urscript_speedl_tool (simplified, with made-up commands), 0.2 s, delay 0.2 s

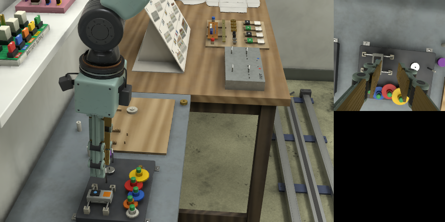R -155 649 821, -10 100 1, 13 0 99, 36. Base. Camera 759, 0 53 85, 100 0 0

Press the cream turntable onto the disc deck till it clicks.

speedl(in_tool([0.018, 0.273, 0.000, -0.02, 0.02, 0.24]), a=5)
rq_move(191)
set_base([0.000, 0.000, 0.00])
